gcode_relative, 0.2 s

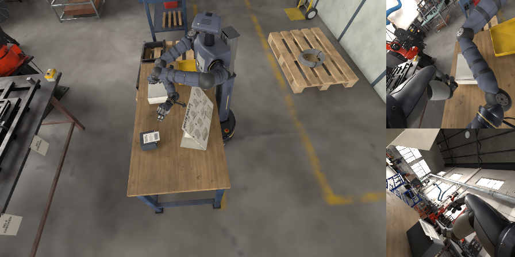R 550 258 161, 75 46 -48, 24 49 84, 46, tips 15 14 124, 23 76 125, 6 76 125, -10 40 66, -21 39 60. L 481 76 302, 0 0 -100, -21 98 0, 0, tips 34 -65 102, 20 -42 64, 5 -40 64, -10 -37 59, -22 -38 54. Base. Camera 591 1082 1280, -17 -50 -85, -92 40 -6

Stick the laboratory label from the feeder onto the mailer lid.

T1 G91 G1 X6.6 Y18.6 Z-21.5 A0.4 B-0.1 C-0.1 S38.4
T1 M100 (thumb) 0.0 2.5 0.0
T1 M100 (index) 0.0 -3.0 0.0
T1 M100 (middle) 0.0 -2.9 0.0
